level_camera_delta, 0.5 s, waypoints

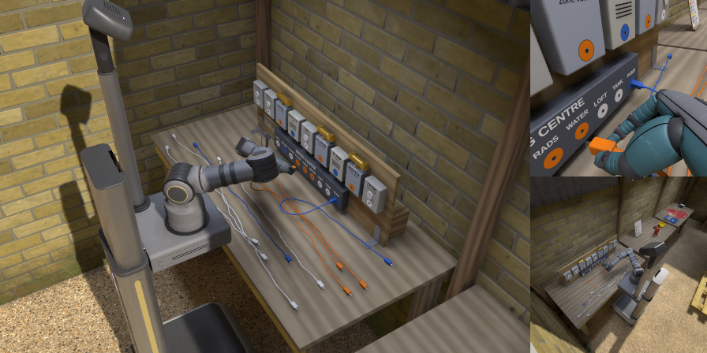R 88 1205 1529, 48 68 55, 69 9 -72, 5, tips 14 25 105, 13 48 105, 6 37 55. Base. Camera 1318, -1 63 78, 100 1 0

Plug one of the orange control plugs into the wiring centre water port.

R552551500498528485495t500509497i501492498m500500500 B500500500
